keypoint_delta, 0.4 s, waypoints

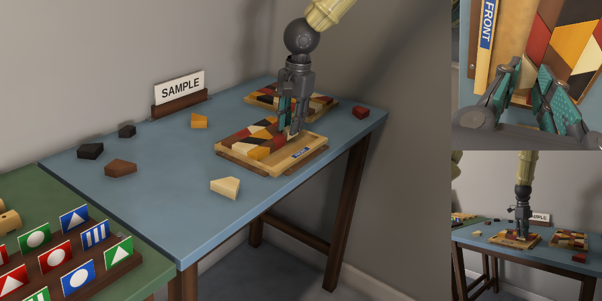R 189 477 1020, 0 100 0, -76 0 66, 27. Camera 530, 2 48 88, 100 -4 0

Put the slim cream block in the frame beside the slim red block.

R498505500494500504505500495
